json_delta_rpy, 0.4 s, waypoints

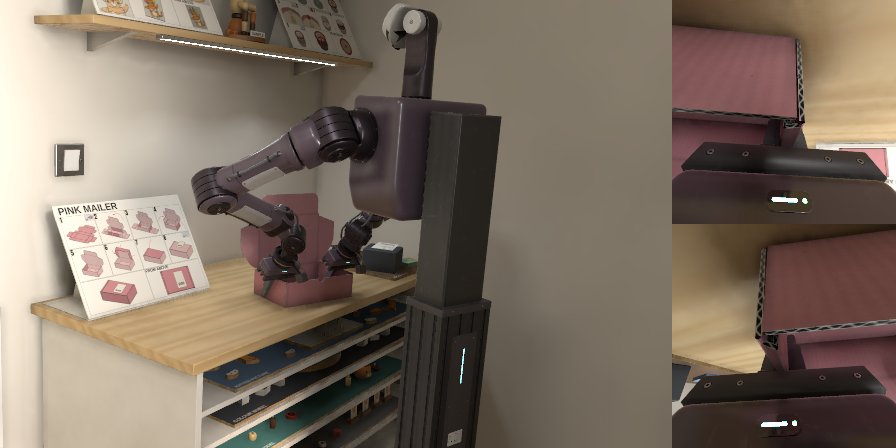R 494 -121 29, 57 2 -82, -2 100 0, 10. L 476 114 25, 54 2 -84, -3 100 0, 9. Base. Camera -1112 1118 569, 78 -60 -18, -60 -79 7

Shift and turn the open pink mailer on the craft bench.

{"right": {"position": {"x": -4.0, "y": -0.8, "z": -17.8}, "rotation": {"roll": -0.2, "pitch": -0.2, "yaw": 0.1}, "grip": 0.08}, "left": {"position": {"x": -3.8, "y": -1.4, "z": -13.4}, "rotation": {"roll": 0.1, "pitch": -0.4, "yaw": -0.5}, "grip": 0.08}}
